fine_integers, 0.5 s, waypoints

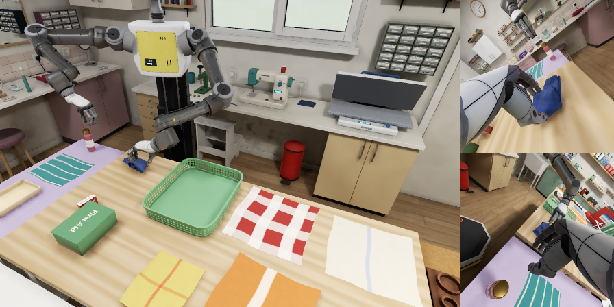R 437 -302 1032, 0 1 -100, 27 96 1, 37, tips 14 24 134, 25 77 135, 7 78 135, -11 78 131. L 596 9 914, -5 -31 -95, 17 93 -32, 50, tips 13 -18 134, 25 -84 135, 6 -84 136, -11 -84 132. Base. Camera 1617 494 1658, -83 -5 -55, -7 100 2
43747,-30218,103221,4200,31121,111,3731,1417,2395,13431,2474,7724,13512,672,7766,13545,-1129,7798,13141,59641,934,91421,-2832,-30640,4997,4956,1324,-1808,13403,2503,-8356,13541,648,-8413,13566,-1117,-8372,13169,0,0,0

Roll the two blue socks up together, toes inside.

43765,-30204,103203,4204,31123,105,3744,1381,2382,13429,2473,7731,13510,671,7772,13542,-1127,7804,13138,58938,655,88434,-3287,-30441,5307,3734,1428,-2431,13403,2503,-7759,13542,647,-7705,13566,-1115,-7664,13170,-3,-41,3
